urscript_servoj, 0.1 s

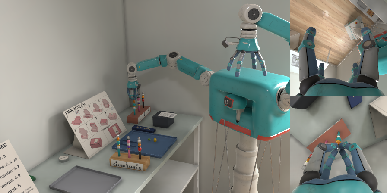R joints 18 106 -39 64 -66 79 -164, 290 -755 996, -1 0 -100, 68 -74 -1, 8, tips 0 -11 122, 10 0 123, 0 10 123, -11 0 123. L joints 150 61 -116 64 -41 115 -46, 401 290 1399, 1 0 -100, 25 -97 1, 126, tips 0 73 123, 73 0 123, 0 -73 123, -73 0 123. Torso joints 462. Base. Camera 1399 1104 1713, -52 -80 -31, -83 55 -4
servoj([0.3167, 1.8452, -0.6727, 1.1087, -1.1523, 1.3819, -2.8587]) # right
rq_move(239) # right
set_thumb([0.000, -0.011, 0.122]) # right
set_index([0.010, 0.000, 0.123]) # right
set_middle([0.000, 0.010, 0.123]) # right
set_ring([-0.011, 0.000, 0.123]) # right
servoj([2.6221, 1.0587, -2.0207, 1.1234, -0.7224, 2.0111, -0.7995]) # left
rq_move(0) # left
set_thumb([0.000, 0.073, 0.123]) # left
set_index([0.073, 0.000, 0.123]) # left
set_middle([0.000, -0.073, 0.123]) # left
set_ring([-0.073, 0.000, 0.123]) # left
set_torso([0.462])
set_base([0.000, 0.000, 0.0000])

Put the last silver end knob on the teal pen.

servoj([0.3124, 1.8403, -0.6801, 1.1106, -1.1491, 1.3696, -2.6970]) # right
rq_move(255) # right
set_thumb([0.000, -0.005, 0.120]) # right
set_index([0.001, -0.001, 0.118]) # right
set_middle([0.000, 0.000, 0.117]) # right
set_ring([-0.002, -0.001, 0.119]) # right
set_base([0.000, 0.000, -0.0005])
